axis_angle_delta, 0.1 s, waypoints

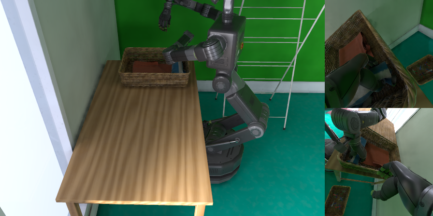R 515 -294 242, 0 -8 -100, -3 100 -8, 55, tips 15 12 125, 21 82 126, 4 82 126, -13 82 122, -27 84 109. L 387 -179 50, -11 -12 -99, -92 -35 14, 32, tips 15 -24 123, 21 -71 125, 4 -71 125, -12 -71 121, -28 -73 109. Base. Camera -276 1598 1080, 32 -72 -62, -92 -40 0

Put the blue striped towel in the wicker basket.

right position: 0.0 0.0 0.0; rotation: -0.21 -0.04 0.98 0.3; gripper: 5.5; thumb: 0.0 0.2 0.0; index: 0.0 0.0 0.0; middle: 0.0 0.0 0.0; ring: 0.0 0.0 0.0; little: 0.0 0.0 0.0
left position: 0.0 0.0 0.1; rotation: -0.09 -0.62 0.78 0.7; gripper: 4.2; thumb: 0.0 0.7 0.1; index: 0.0 -0.5 0.0; middle: 0.0 -0.4 0.0; ring: 0.0 -0.5 0.0; little: 0.0 -0.5 0.0
base: 0.0 -0.1 0.0
